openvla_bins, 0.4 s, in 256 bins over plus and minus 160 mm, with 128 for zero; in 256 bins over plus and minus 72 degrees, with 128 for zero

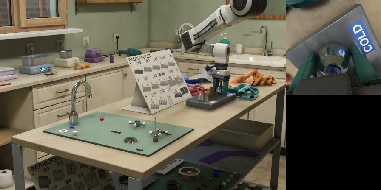R 426 -21 2225, 0 97 23, 53 19 -83, 61. Base. Camera 529, 0 -97 -23

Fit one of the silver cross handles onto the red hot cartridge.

128 120 126 128 128 128 168 128 128 128
